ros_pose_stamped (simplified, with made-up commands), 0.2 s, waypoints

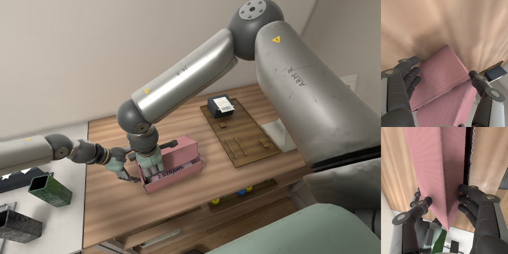R 485 -2 1014, 28 2 -96, -96 -10 -28, 52, tips 0 -34 145, 23 35 147, 0 35 147, -23 35 147. L 550 58 922, 6 -58 -81, 79 -47 39, 101, tips 0 60 145, 23 -59 147, 0 -59 147, -23 -59 147. Base. Head -20 48. Camera 128 -26 1572, 63 -23 -75, -34 -94 0
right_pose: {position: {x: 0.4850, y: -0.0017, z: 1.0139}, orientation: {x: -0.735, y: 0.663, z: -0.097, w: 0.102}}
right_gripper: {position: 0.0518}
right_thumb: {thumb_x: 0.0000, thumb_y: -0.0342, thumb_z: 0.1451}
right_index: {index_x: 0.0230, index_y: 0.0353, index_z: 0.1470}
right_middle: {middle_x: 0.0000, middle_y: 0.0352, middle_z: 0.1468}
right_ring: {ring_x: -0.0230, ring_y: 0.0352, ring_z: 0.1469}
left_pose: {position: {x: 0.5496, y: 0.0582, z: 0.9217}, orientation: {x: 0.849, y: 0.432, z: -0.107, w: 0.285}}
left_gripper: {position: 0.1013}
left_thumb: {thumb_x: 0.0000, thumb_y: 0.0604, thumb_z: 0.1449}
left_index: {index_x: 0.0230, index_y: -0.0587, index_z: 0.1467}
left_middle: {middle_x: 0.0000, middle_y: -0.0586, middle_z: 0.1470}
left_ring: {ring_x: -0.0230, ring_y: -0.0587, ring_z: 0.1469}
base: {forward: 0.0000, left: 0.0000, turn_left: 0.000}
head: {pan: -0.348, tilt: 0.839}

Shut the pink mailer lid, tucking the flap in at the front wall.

right_pose: {position: {x: 0.4817, y: -0.0024, z: 0.9926}, orientation: {x: -0.734, y: 0.663, z: -0.102, w: 0.111}}
right_gripper: {position: 0.0389}
right_thumb: {thumb_x: 0.0000, thumb_y: -0.0306, thumb_z: 0.1446}
right_index: {index_x: 0.0230, index_y: 0.0316, index_z: 0.1467}
right_middle: {middle_x: 0.0000, middle_y: 0.0311, middle_z: 0.1465}
right_ring: {ring_x: -0.0230, ring_y: 0.0314, ring_z: 0.1466}
left_pose: {position: {x: 0.5498, y: 0.0578, z: 0.9212}, orientation: {x: 0.850, y: 0.430, z: -0.108, w: 0.284}}
left_gripper: {position: 0.1000}
left_thumb: {thumb_x: 0.0000, thumb_y: 0.0590, thumb_z: 0.1450}
left_index: {index_x: 0.0230, index_y: -0.0583, index_z: 0.1468}
left_middle: {middle_x: 0.0000, middle_y: -0.0583, middle_z: 0.1471}
left_ring: {ring_x: -0.0230, ring_y: -0.0584, ring_z: 0.1469}
base: {forward: -0.0001, left: 0.0000, turn_left: 0.000}
